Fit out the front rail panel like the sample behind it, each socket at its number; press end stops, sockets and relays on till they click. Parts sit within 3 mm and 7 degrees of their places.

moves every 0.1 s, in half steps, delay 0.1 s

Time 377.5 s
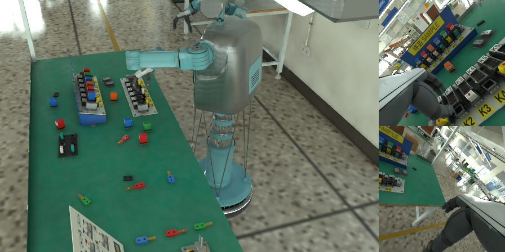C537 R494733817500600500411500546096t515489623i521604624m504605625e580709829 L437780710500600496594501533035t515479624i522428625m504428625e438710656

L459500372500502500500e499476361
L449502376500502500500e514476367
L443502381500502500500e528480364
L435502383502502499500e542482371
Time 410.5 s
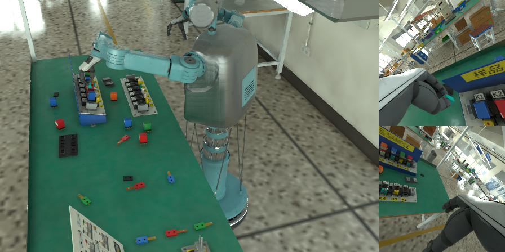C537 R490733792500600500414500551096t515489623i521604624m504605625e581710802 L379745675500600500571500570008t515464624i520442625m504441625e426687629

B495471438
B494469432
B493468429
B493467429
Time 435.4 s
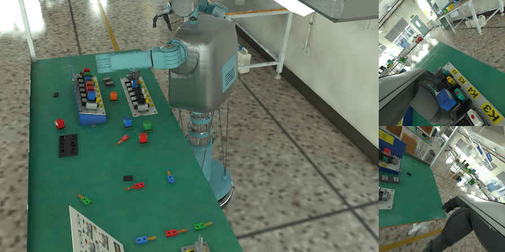C537 R462733820500600500411500546096t515489623i521604624m504605625e548710833 L426786740500600499533499405061t515491624i521415625m504415625e405711654

L492424496500498500500e494444489
L483406494500496500500e496430482
L460398485500494500500e500426466
L437398474500492500500e506428447
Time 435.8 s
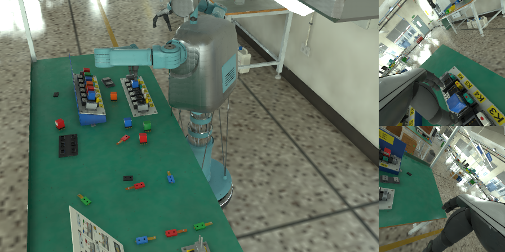C537 R462733820500600500411500546096t515489623i521604624m504605625e548710833 L423769739500600499534500406070t515496624i521410625m504411625e405698650

L418406462500490500500
L405418457500490500500
L396434451499490498500
L392442446499490498500
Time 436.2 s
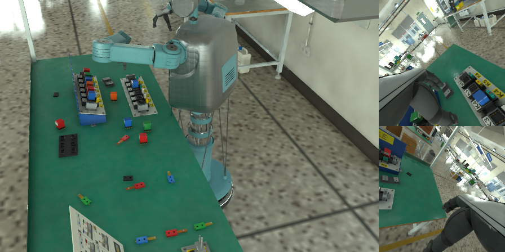C537 R462733820500600500411500546096t515489623i521604624m504605625e548710833 L405750731500600500541500409071t515496624i521410625m504410625e408688635

L390452441500490500500
L391460438500490500500e514492456
L390468434500490500500e513496465
L391476430499488503500e511502472
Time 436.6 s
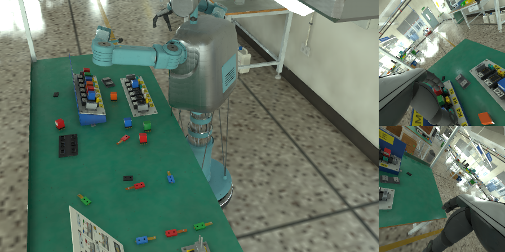C537 R462733820500600500411500546096t515489623i521604624m504605625e548710833 L382740718501600500547500412071t515496624i521410625m504410625e411687626

L392484423499488503500
L395488420500488500500
L399498414500490500500
L404506410498490501500
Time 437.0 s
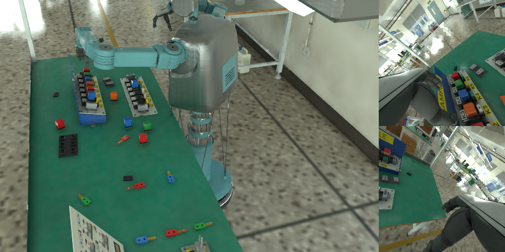C537 R462733820500600500411500546096t515489623i521604624m504605625e548710833 L359737702501600500555500416071t515496624i521410625m504410625e412690621

L414518402498488501500e504512488
L423526396501488502500
L438540391501490502500
L457556390500490500500
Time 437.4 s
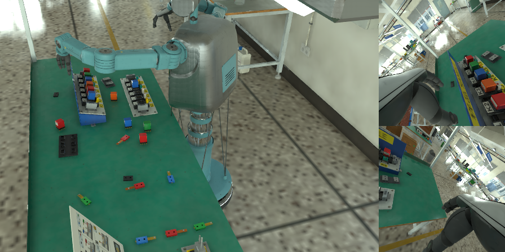C537 R462733820500600500411500546096t515489623i521604624m504605625e548710833 L342741681501600501561500421071t515496624i521410625m504410625e413694618

L477570393498490501500
L493582400499490503500
L507596410500490500500
L516602422500490500500e525528463
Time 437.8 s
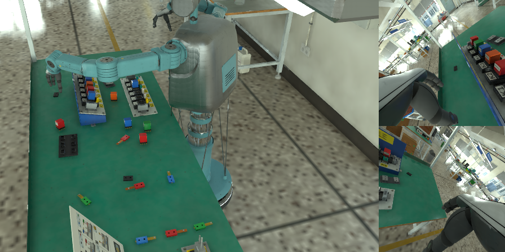C537 R462733820500600500411500546096t515489623i521604624m504605625e548710833 L338757659500600500567500425071t515496624i521410625m504410625e417702610

L515598443500492500500e514522480
L509586460500494500500e506526493
L502566476500496500500
L498546488498496501500
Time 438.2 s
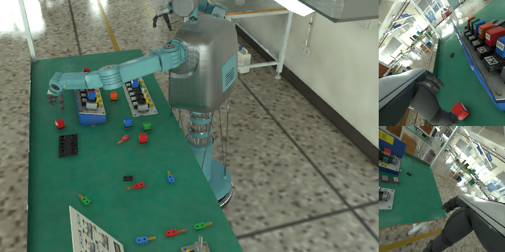C537 R462733820500600500411500546096t515489623i521604624m504605625e548710833 L340774648500600501570500429071t515496624i521410625m504410625e419705608

L497522497
L499508498500500500500
hold
L500500500
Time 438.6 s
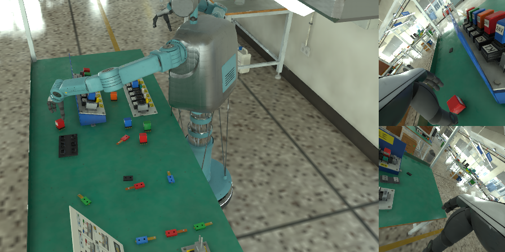C537 R462733820500600500411500546096t515489623i521604624m504605625e548710833 L340780647500600500571500430071t515496624i521410625m504410625e419708608

hold
hold
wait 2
L498500501
hold
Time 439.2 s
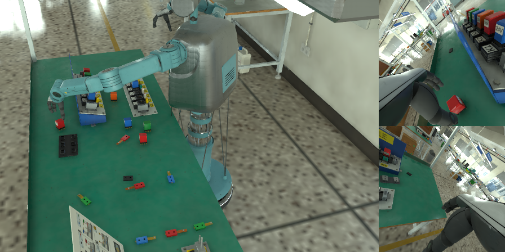C537 R462733820500600500411500546096t515489623i521604624m504605625e548710833 L340780647500600500571500430071t515496624i521410625m504410625e419708609

hold
hold
L502522499t500494500i500507500m501506500
L504542500i500511500m501511500
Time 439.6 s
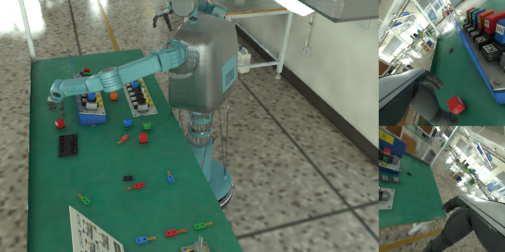C537 R462733820500600500411500546096t515489623i521604624m504605625e548710833 L340782647500600500571500430069t515495624i521411625m504411625e419709609

L503554501i500506500m500506500
L500550500501500502500t500495500i500505500m500505500
L500536500t500495500m500503500
L500520500m500503500
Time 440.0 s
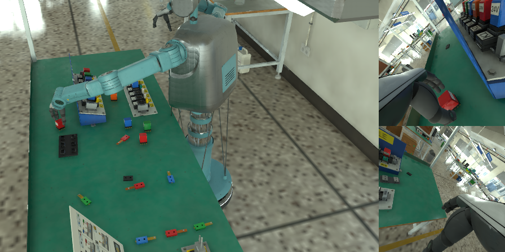C537 R462733820500600500411500546096t515489623i521604624m504605625e548710833 L340792647500600500571500430054t515488624i521420625m504420625e418714612

Li500502500m500501500
L500502500t501491499i500507499m500503499
Lt500498500i500501500m500501500
Lm500499500
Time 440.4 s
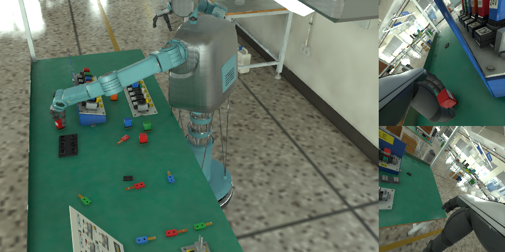C537 R462733820500600500411500546096t515489623i521604624m504605625e548710833 L340793647500600500571500430043t515482624i521425625m504423625e418715612

Lt500503501m500499501
Lt500495500i500506500m500505500
L498500501498500501500t500489500i500512500m500512500
L497502499t500488500m500512500
Lt500489500i500510500m500511500
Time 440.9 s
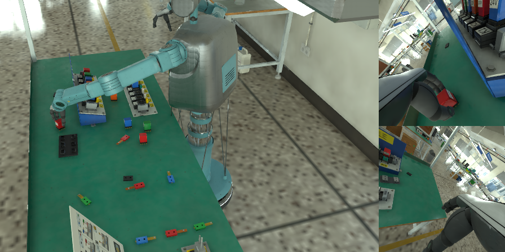C537 R462733820500600500411500546096t515489623i521604624m504605625e548710833 L340793647500600500571500430038t515480624i521427625m504426625e418715612

Lt500497499i500502499m500501499
L502502499t501490497i500506498m500502498
Lt502482494i500511496m500504497
Lt502481494m500505498
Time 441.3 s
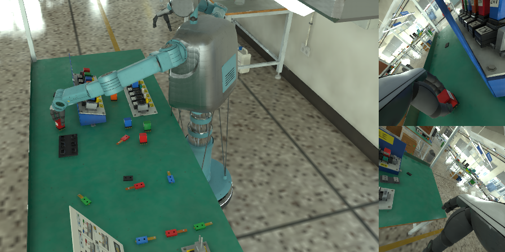C537 R462733820500600500411500546096t515489623i521604624m504605625e548710833 L340793647500600500571500430026t515474624i521433625m504432625e418715612

Lt502481494i500513496m500507498
L500496500t501482495
L500478500
L499456503502500499500
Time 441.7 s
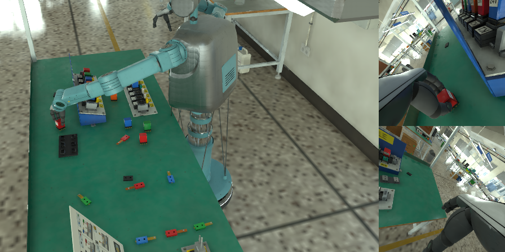C537 R462733820500600500411500546096t515489623i521604624m504605625e548710833 L340793646500600500571500430025t515473624i521433625m504433625e418714612

L500428504501502497500
L498404511500504500500e506452481
L498388522500506500500e505448485
L501382536500508500500e502454493
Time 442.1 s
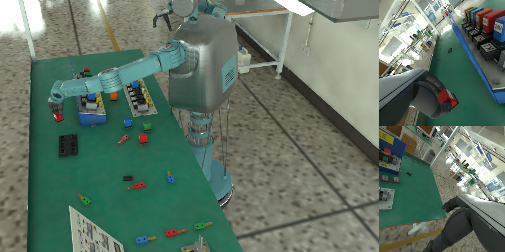C537 R462733820500600500411500546096t515489623i521604624m504605625e548710833 L339776648500600500570500428025t515473624i521433625m504433625e419705608

L504384552500508500500
L509390563500508500500
L514400578501508497500
L519408591499510498500
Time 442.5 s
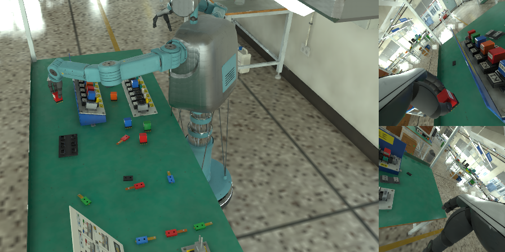C537 R462733820500600500411500546096t515489623i521604624m504605625e548710833 L341752660500600500566500424025t515473624i521433625m504433625e418698609

L528422598500510500500e485464527
L535434604500510500500
L542446608500510500500
L550456611502510499500
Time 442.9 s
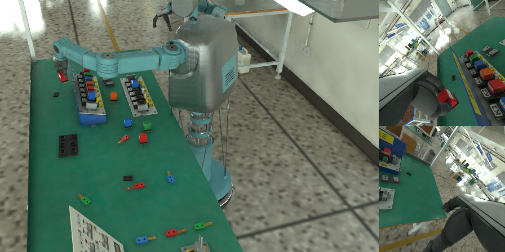C537 R462733820500600500411500546096t515489623i521604624m504605625e548710833 L346738678500600500561500421025t515473624i521433625m504433625e415692614

L558468611502510499500
L563478611500510500500e484476542
L567488610500510500500e485474551
L570496608500510500500e485480551
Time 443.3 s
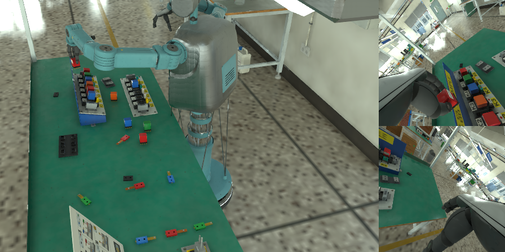C537 R462733820500600500411500546096t515489623i521604624m504605625e548710833 L360730704500600500554500416025t515473624i521433625m504433625e411686625

L575506604502510499500e485484552
L576510602502510499500
L581520598500510500500
L583528595500510500500
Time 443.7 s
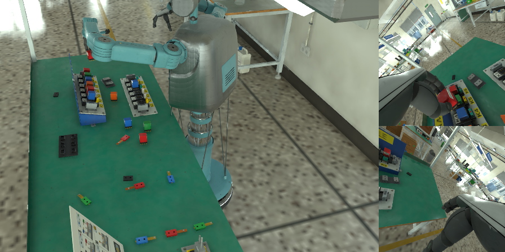C537 R462733820500600500411500546096t515489623i521604624m504605625e548710833 L376732726500600500548500412025t515473624i521433625m504433625e408683638

L583536591502510499500e489496568
L583542586502510499500t502481494e495496572
L584550582500510500500
L583560578500510500500
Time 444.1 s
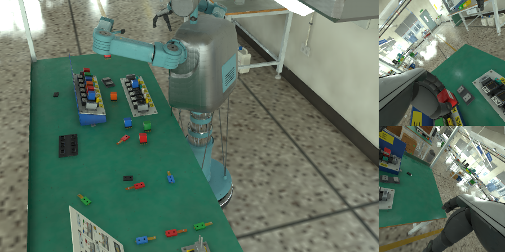C537 R462733820500600500411500546096t515489623i521604624m504605625e548710833 L393740745500600500541500409025t515473624i521433625m504433625e407683653

L580572571502510499500
L575582564502508499500
L565594555500508500500
L555602544500508500500e508556561
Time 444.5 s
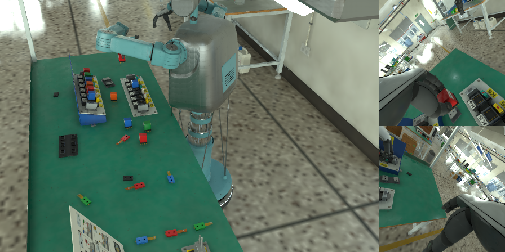C537 R462733820500600500411500546096t515489623i521604624m504605625e548710833 L410756760501600500535500406025t515473624i521433625m504433625e407692669

L536598529502506499500e507556542
L521586516503506501500e506554528
L508566505e505544513
L503546501
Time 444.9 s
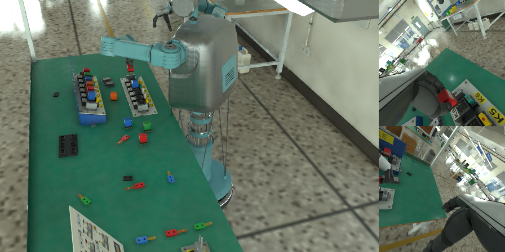C537 R462733820500600500411500546096t515489623i521604624m504605625e548710833 L417774766501600500531500405025t515473624i521433625m504433625e408701675

L500524500
hold
hold
hold
